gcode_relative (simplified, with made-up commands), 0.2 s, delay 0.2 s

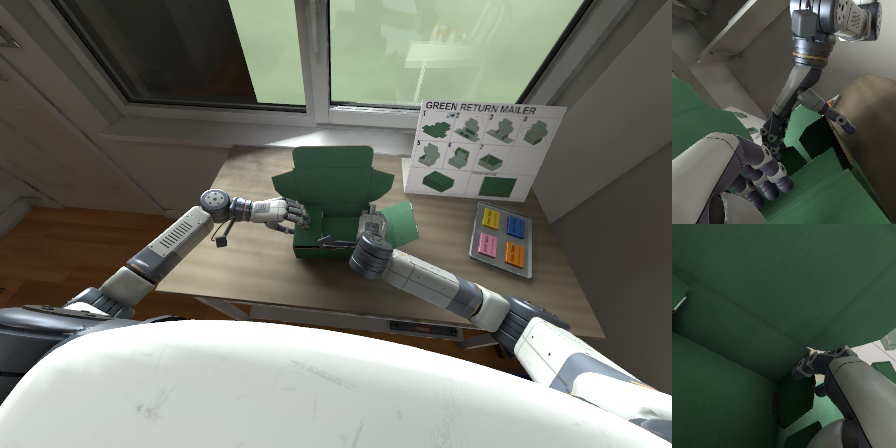R 463 -12 788, 20 0 -98, 98 -3 20, 96, tips 15 -21 118, 21 118 116, 4 134 107, -13 116 116, -28 113 96. L 447 184 807, 12 -58 -80, -16 79 -59, 36, tips 16 -25 123, 21 -75 125, 4 -77 124, -13 -77 122, -28 -78 110. Base. Head 10 57. Camera 116 12 1376, 54 9 -84, 17 -99 0

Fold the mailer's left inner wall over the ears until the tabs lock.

T2 G91 G1 X-0.3 Y-1.2 Z-6.0 A9.5 B1.9 C0.0 S34.2
T2 M100 (thumb) -0.4 3.2 0.8
T2 M100 (index) -0.2 -1.4 0.4
T2 M100 (middle) 0.0 -1.1 0.2
